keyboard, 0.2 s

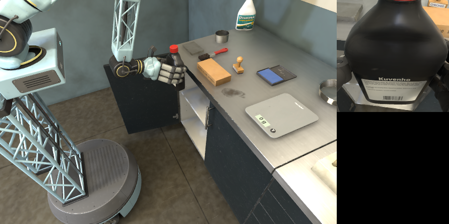R -19 586 862, 82 39 42, 45 0 -89, 108, tips 0 -64 177, 30 66 178, 0 67 178, -30 67 179. Camera 1505, -6 72 69, 100 8 0

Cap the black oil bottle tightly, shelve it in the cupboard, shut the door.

> f20 x15
